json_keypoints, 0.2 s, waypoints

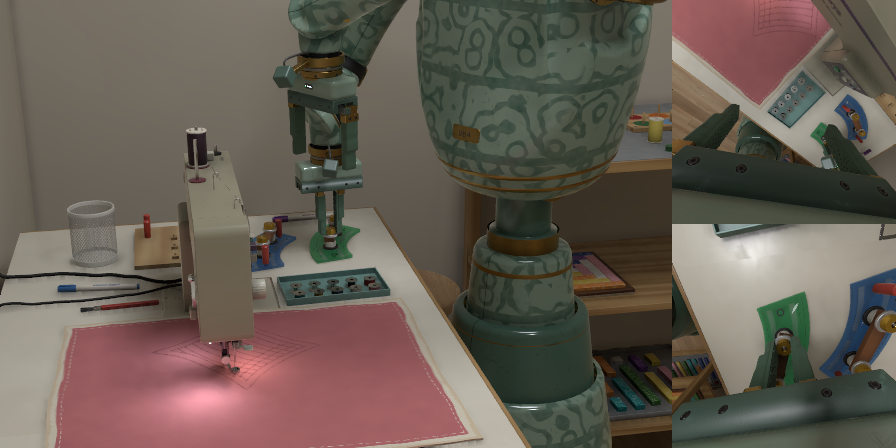R 248 -234 48, -1 0 -100, 92 -39 0, 18. L 409 -43 252, 0 0 -100, 0 -100 0, 110. Base. Camera 1397 1222 696, -59 -74 -33, -78 63 -2
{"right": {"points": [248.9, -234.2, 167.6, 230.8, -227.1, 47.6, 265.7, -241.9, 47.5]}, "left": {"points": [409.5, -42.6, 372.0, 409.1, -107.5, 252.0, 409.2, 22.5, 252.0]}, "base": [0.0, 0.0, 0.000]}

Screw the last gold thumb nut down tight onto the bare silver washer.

{"right": {"points": [248.4, -234.8, 163.2, 241.0, -227.7, 43.2, 253.4, -243.6, 43.2]}, "left": {"points": [409.6, -43.0, 371.9, 409.2, -107.9, 251.8, 409.3, 22.1, 252.0]}, "base": [0.0, -0.1, 0.000]}
